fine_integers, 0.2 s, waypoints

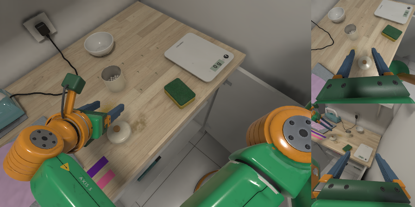R 318 -18 1268, 41 76 -50, 90 -41 11, 80. L 213 487 1058, 69 -10 -72, -18 -98 -4, 53. Camera -5 335 1434, 50 7 -86, -1 -100 -9
31814,-1832,126763,-19628,-13559,-12272,8000,21305,48663,105797,28731,-2865,11607,5322

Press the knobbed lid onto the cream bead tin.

31780,-1866,126767,-19618,-13551,-12300,8000,19529,49312,101870,29093,-805,11562,5022
